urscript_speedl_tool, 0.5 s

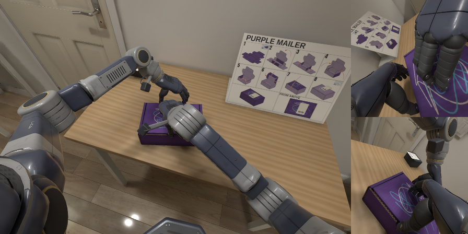R -32 507 370, -5 99 16, -30 -17 94, 84, tips 15 -3 124, 21 96 126, 4 96 125, -13 97 122, -28 97 106. L -10 534 491, 0 100 0, -100 0 -3, 76, tips 15 -1 124, 21 -92 126, 4 -92 125, -12 -93 121, -28 -94 107. Base. Head 12 52. Camera 1385, 0 79 61, 100 0 0

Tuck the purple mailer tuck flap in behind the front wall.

speedl(in_tool([-0.002, 0.014, -0.046, 0.00, 0.00, 0.00]), a=5) # right
rq_move(70) # right
set_thumb([-0.002, 0.002, 0.000]) # right
set_index([0.000, 0.000, 0.000]) # right
set_middle([0.000, 0.000, 0.000]) # right
set_ring([0.000, 0.000, 0.000]) # right
set_little([0.000, 0.000, 0.000]) # right
speedl(in_tool([0.000, 0.000, 0.000, 0.00, 0.00, 0.00]), a=5) # left
rq_move(56) # left
set_thumb([0.002, 0.000, -0.001]) # left
set_index([0.000, 0.000, 0.000]) # left
set_middle([0.000, 0.000, 0.000]) # left
set_ring([0.000, 0.000, 0.000]) # left
set_little([0.000, 0.000, 0.000]) # left
set_base([0.000, 0.000, 0.000])
set_head([0.00, 0.00])
